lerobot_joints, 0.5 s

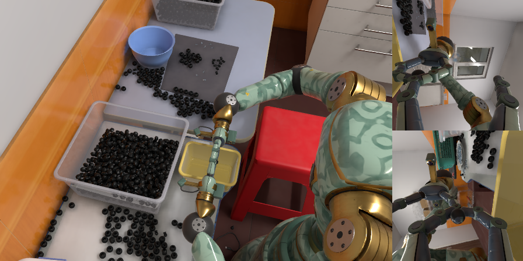R joints 30 52 -38 119 -57 48 -70, 335 -39 840, -1 98 -18, 0 -18 -98, 3, tips 0 -6 90, 0 8 89. L joints 37 41 -51 117 141 -34 94, 335 -38 887, -1 -98 18, 1 18 98, 83, tips 0 50 96, 0 -46 98. Torso joints 251. Camera 290 451 1604, 11 -60 -79, -97 -22 3
{"right_j1.pos": 30.4, "right_j2.pos": 52.2, "right_j3.pos": -38.0, "right_j4.pos": 118.7, "right_j5.pos": -57.2, "right_j6.pos": 48.0, "right_j7.pos": -69.5, "right_grip.pos": 3, "right_thumb_x.pos": 0.0, "right_thumb_y.pos": -6.1, "right_thumb_z.pos": 90.3, "right_index_x.pos": 0.0, "right_index_y.pos": 7.6, "right_index_z.pos": 89.1, "left_j1.pos": 37.2, "left_j2.pos": 40.6, "left_j3.pos": -50.5, "left_j4.pos": 117.0, "left_j5.pos": 141.0, "left_j6.pos": -33.5, "left_j7.pos": 93.5, "left_grip.pos": 100, "left_thumb_x.pos": 0.0, "left_thumb_y.pos": 49.6, "left_thumb_z.pos": 96.2, "left_index_x.pos": 0.0, "left_index_y.pos": -45.6, "left_index_z.pos": 97.7, "t1.pos": 250.6}

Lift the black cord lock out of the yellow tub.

{"right_j1.pos": 35.2, "right_j2.pos": 55.5, "right_j3.pos": -40.6, "right_j4.pos": 120.8, "right_j5.pos": -62.8, "right_j6.pos": 48.8, "right_j7.pos": -62.2, "right_grip.pos": 0, "right_thumb_x.pos": 0.0, "right_thumb_y.pos": 19.0, "right_thumb_z.pos": 57.2, "right_index_x.pos": 0.0, "right_index_y.pos": -18.5, "right_index_z.pos": 50.9, "left_j1.pos": 38.4, "left_j2.pos": 42.9, "left_j3.pos": -51.0, "left_j4.pos": 117.8, "left_j5.pos": 140.5, "left_j6.pos": -33.5, "left_j7.pos": 95.2, "left_grip.pos": 100, "left_thumb_x.pos": 0.0, "left_thumb_y.pos": 49.4, "left_thumb_z.pos": 96.1, "left_index_x.pos": 0.0, "left_index_y.pos": -63.8, "left_index_z.pos": 88.2, "t1.pos": 250.5}
